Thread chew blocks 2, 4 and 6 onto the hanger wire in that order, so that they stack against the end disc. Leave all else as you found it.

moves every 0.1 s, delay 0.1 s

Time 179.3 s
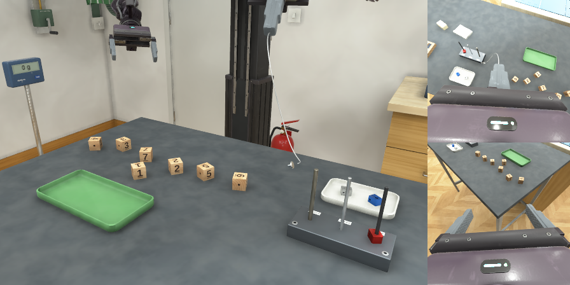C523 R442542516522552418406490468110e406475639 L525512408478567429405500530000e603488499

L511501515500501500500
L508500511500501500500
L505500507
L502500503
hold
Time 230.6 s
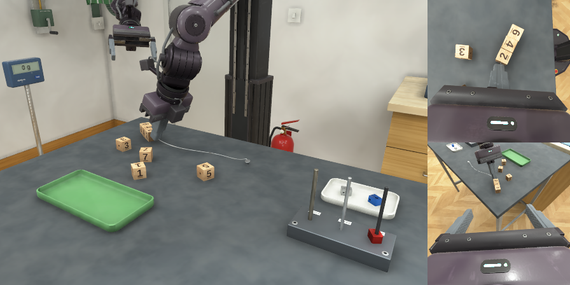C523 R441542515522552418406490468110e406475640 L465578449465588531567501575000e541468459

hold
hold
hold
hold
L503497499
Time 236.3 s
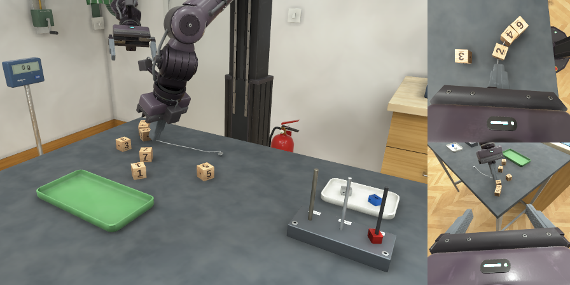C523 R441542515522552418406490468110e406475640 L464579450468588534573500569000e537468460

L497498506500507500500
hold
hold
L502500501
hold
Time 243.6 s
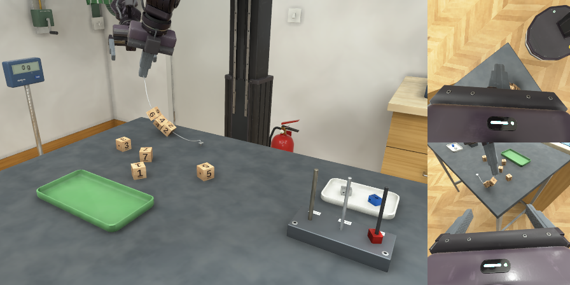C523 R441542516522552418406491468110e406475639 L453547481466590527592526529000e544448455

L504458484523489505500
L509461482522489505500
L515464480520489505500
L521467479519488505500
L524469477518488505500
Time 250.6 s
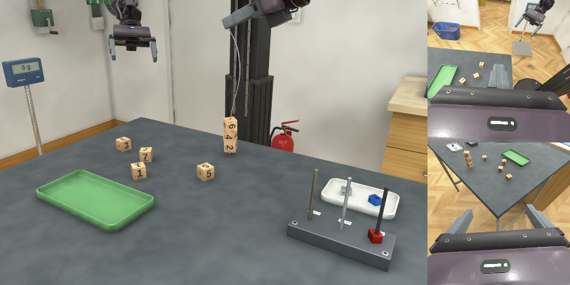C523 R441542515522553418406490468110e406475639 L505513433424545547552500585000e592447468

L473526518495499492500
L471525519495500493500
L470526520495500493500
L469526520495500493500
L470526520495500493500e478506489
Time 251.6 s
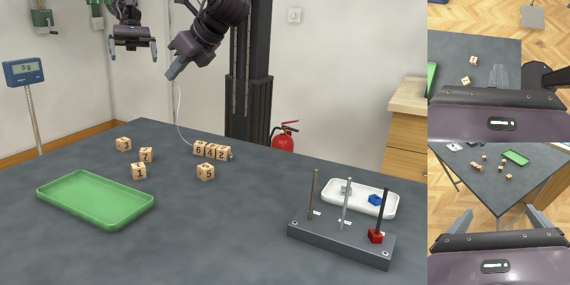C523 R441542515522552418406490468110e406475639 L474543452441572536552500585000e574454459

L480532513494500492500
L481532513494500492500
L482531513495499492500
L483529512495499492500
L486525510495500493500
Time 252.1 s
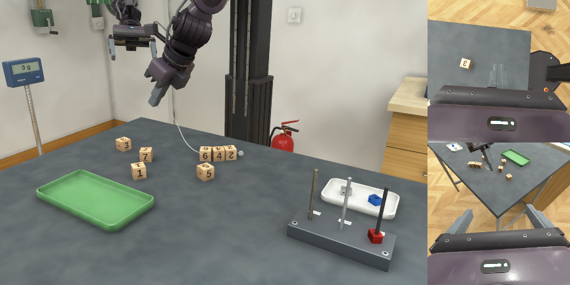C523 R441542515522552418406490468110e406475639 L462561459453584529552500585000e556461457

L488520508496500495500
L490518507497500496500
L492517507497500496500
L492517507497500495500
L492516507497500495500
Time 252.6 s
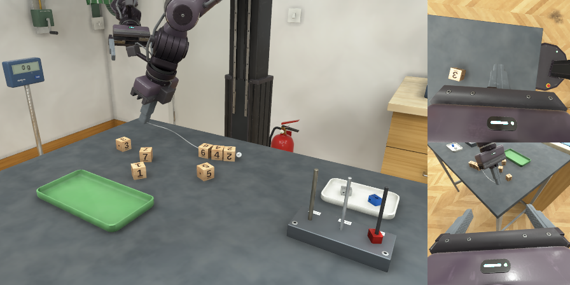C523 R441542516522552418406490468110e406475640 L456573463462589524552500585000e542467459

L493513505497500497500
L496508503498500498500
L499503502
hold
hold
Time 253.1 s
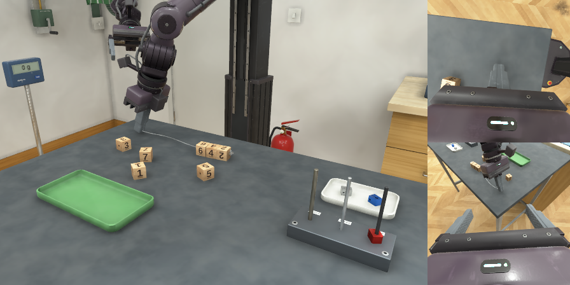C523 R441542516522552418406491468110e406475640 L452580466468593520552500585000e534470461

L501499500
hold
L502500499
L506500497
L507499497500500500522
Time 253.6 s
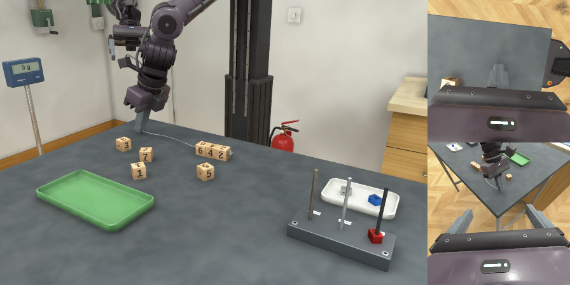C523 R441542516522552418406491468110e406475640 L452580466468593520552500585000e534470461

hold
hold
hold
hold
hold
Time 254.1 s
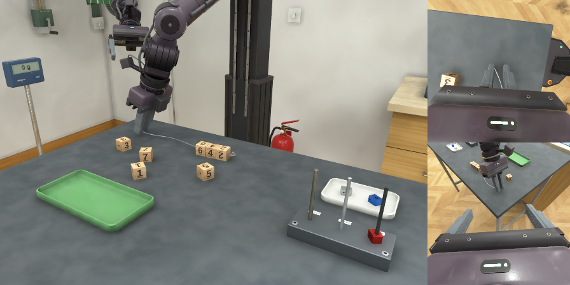C523 R441542516522552418406490468110e406475640 L453580464468593520552500585022e535469461

L502495501500500500503
L502488500
L503478500500500500505
L505468502
L510462505500500500505
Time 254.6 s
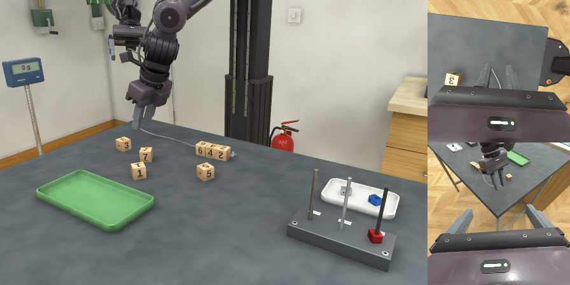C523 R441542515522552418406491468110e406475640 L454575465468593520552500585030e537467459

L518460509500500500500
L523459511500500500505
L525458512
L523464511e527481498
L518473509e517484499
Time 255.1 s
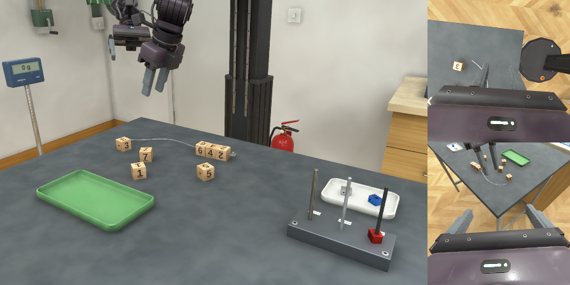C523 R441542516522552418406491468110e406475640 L461555468468593519552500585040e552455456

L510484506
L504493503
hold
hold
hold
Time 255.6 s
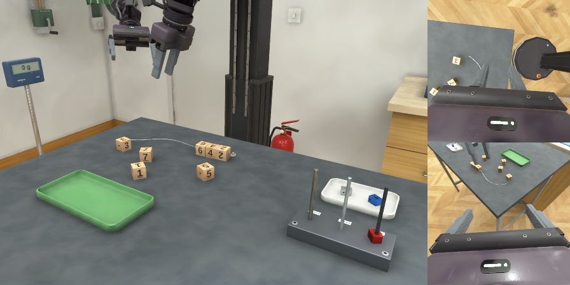C523 R441542515522552418406491468110e406475639 L467545471468593520552500585040e558450456

L502500501
hold
L503500500
hold
hold
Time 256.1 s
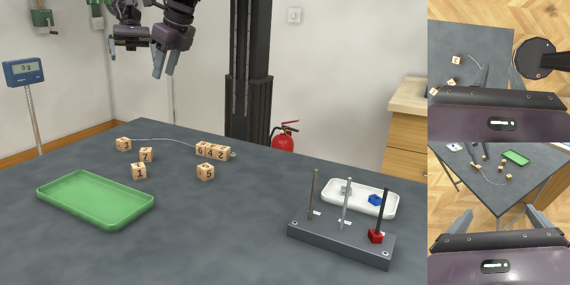C523 R441542516522552418406490468110e406475639 L468545471468593520552500585040e559450456

L505506494500500500494
L509512487500501500488
L514520478500502500500
L517526471499503500484
L520530468499504500500
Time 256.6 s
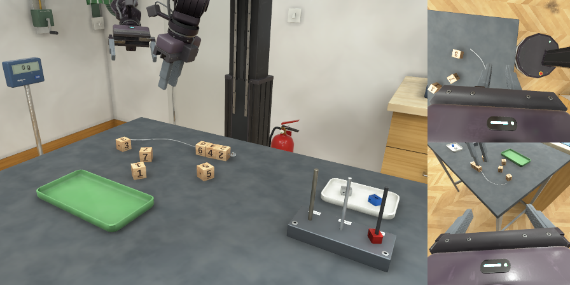C523 R441542516522552418406490468110e406475639 L472552464469593520554500584022e560452456

L520531467500504500496
L519531467500503499500
L518528469499503499500
L515522476499503500500
L510514484
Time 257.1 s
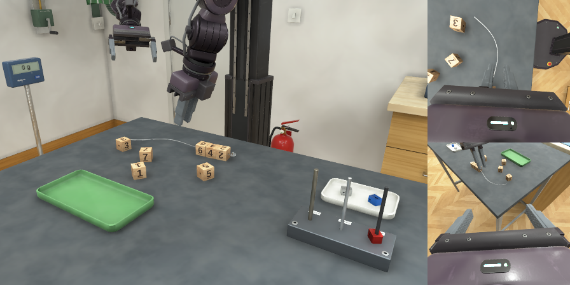C523 R441542515522552418406490468110e406475639 L483569446471593522560499580018e558457456

L506506493
L502501499
hold
hold
hold
hold
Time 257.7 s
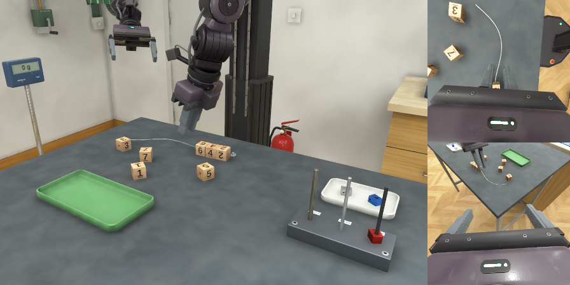C523 R441542516522552418406490468110e406475640 L484572443471593522560500580018e557459457

L500499501
L499499501
hold
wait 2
L502505500500505500497
L503512500500510500497
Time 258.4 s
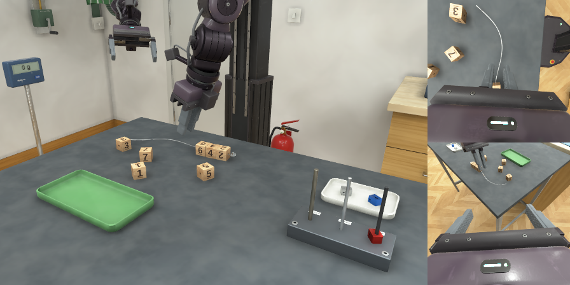C523 R441542515522552418406490468110e406475639 L484572443471593522560500580018e556459457

L503515500500511500500
L502515500499508500500
L501512500499505500500
L501509501
L501505502500500500500
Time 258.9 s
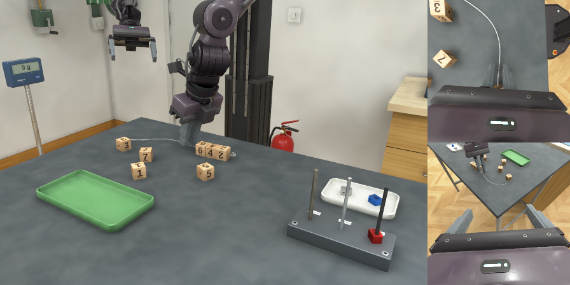C523 R441542515522552418406491468110e406475639 L485579442475593526572500569015e549463457

L501501501
hold
L501499501500500500485
L501499501
hold
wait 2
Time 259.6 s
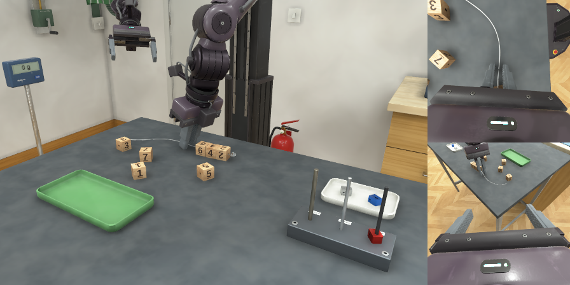C523 R441542515522552418406490468110e406475640 L485581442475593526572500569007e548464457

hold
L500499501
L499499502
L497499504
L496499505
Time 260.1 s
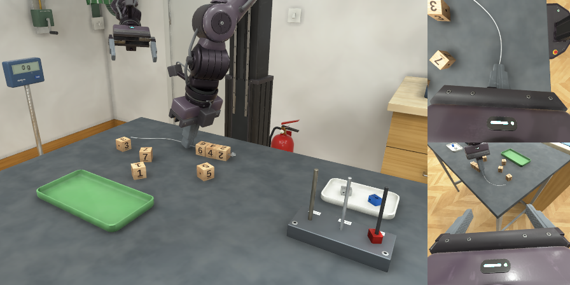C523 R441542515522552418406490468110e406475639 L484580443475593526572500569000e548464457

L497499504
hold
hold
hold
L500500501500500500516
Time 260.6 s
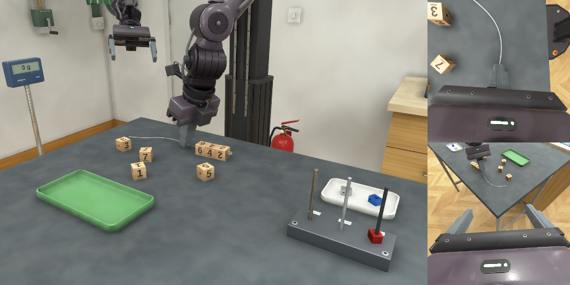C523 R441542515522552418406490468110e406475639 L483580444475593526572500569000e548464458

hold
hold
L501499501
hold
hold
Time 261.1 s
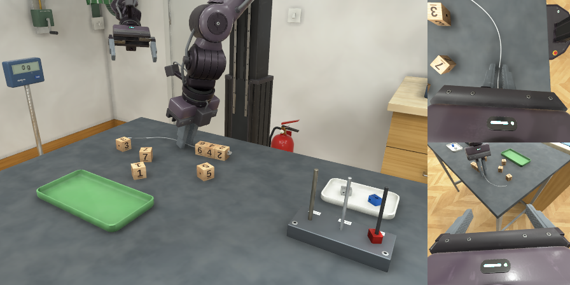C523 R441542515522552418406490468110e406475639 L483581444475593526572500569016e547464458

L501497501500500500504
L501492501
L501484501500500500506
L501474502
L501467505500500500507
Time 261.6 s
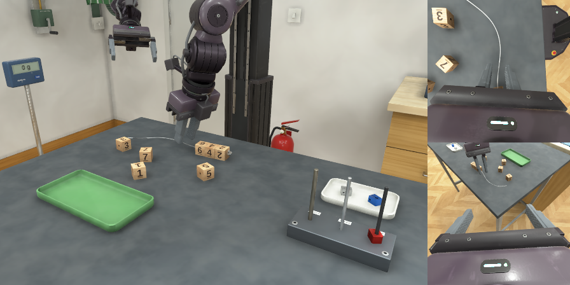C523 R441542515522552418406491468110e406475640 L483577444475593526572500569026e549462457

L502462514
L503458522500500500507
L504457525
L504459526
L503467522
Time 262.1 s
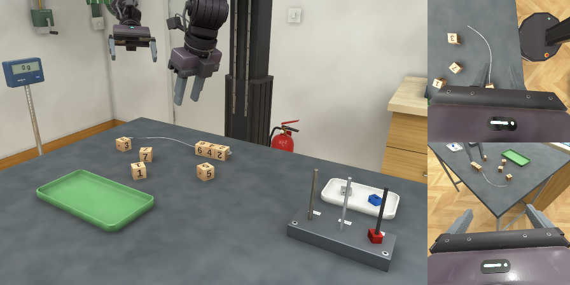C523 R441542515522552418406490468110e406475640 L484554453475593525572500569040e561451456

L502476516
L501487508
hold
hold
hold
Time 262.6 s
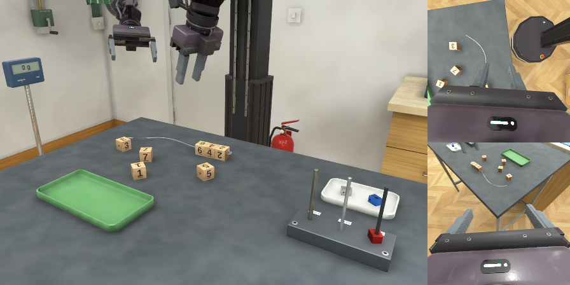C523 R441542515522552418406490468110e406475639 L485545459475593526572500569040e567447457

hold
hold
hold
hold
hold
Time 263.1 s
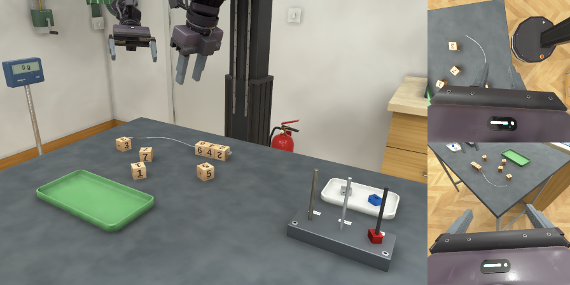C523 R441542515522552418406490468110e406475639 L485545459475593526572500569040e567447457

hold
hold
hold
hold
hold
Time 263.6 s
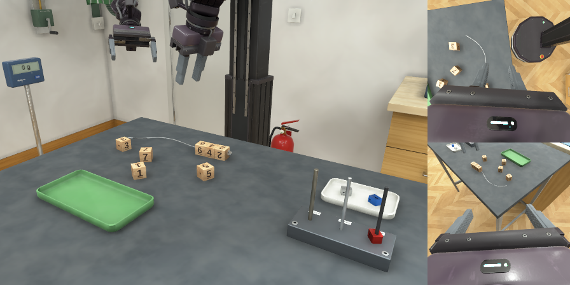C523 R441542515522552418406490468110e406475639 L485546459475593526572500569040e567447457

done
